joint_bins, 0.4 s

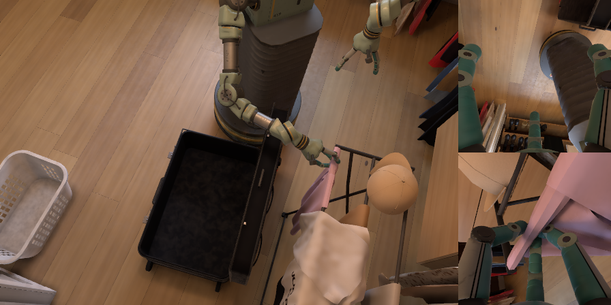R joints 50 24 -48 72 -119 38 -34, 722 -72 822, 65 64 -41, -30 -28 -91, 6, tips 0 -19 146, 4 5 148, -5 5 148. L joints 117 31 -96 105 -103 112 -53, 447 121 1044, 0 0 -100, 0 -100 0, 142, tips 0 82 147, 71 -41 147, -71 -41 147. Torso joints 292. Camera 1053 -715 2157, -37 19 -91, 41 91 2

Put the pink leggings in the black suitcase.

133 119 127 114 134 127 120 30 128 128 128 128 128 128 128 128 128 128 128 128 127 128 128 127 255 128 128 128 128 128 128 128 128 128 128
